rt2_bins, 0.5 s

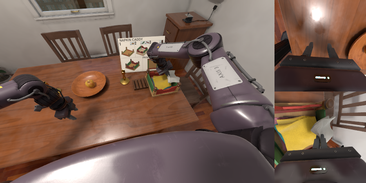R 604 -378 111, 0 -56 -83, 0 -83 56, 3. L 403 324 117, 1 1 -100, 100 0 1, 50. Base. Head -12 56. Camera 126 -14 667, 54 -12 -83, -21 -98 0

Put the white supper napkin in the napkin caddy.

0 128 147 113 130 128 128 244 128 128 128 128 128 128 140 128 128 128 128 128
